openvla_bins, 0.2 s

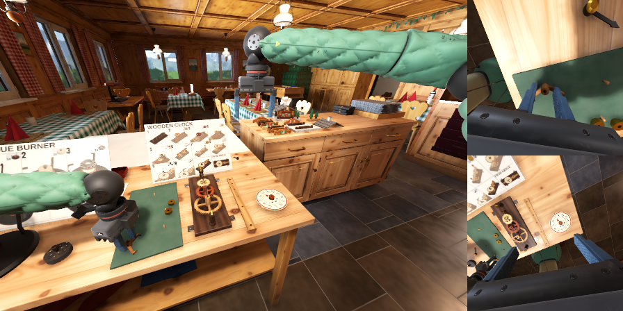R 74 -150 580, 0 89 45, 99 -5 9, 110. L -331 268 502, 0 89 45, 11 -45 89, 32. Base. Camera 496, 0 -89 -45

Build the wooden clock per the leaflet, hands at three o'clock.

128 128 128 128 128 128 255 128 128 128 128 128 128 0 128 128 128
